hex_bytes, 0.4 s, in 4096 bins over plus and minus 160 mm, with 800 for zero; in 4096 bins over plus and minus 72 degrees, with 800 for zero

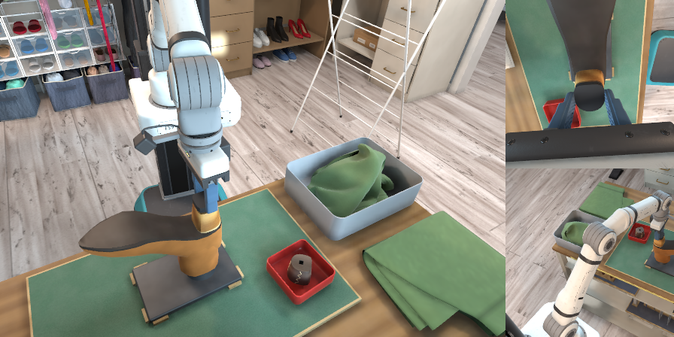R -71 452 452, 1 100 -1, -49 1 87, 42. Camera 679, 2 64 76, 100 -3 0

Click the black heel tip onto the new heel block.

80080286F800800800C45
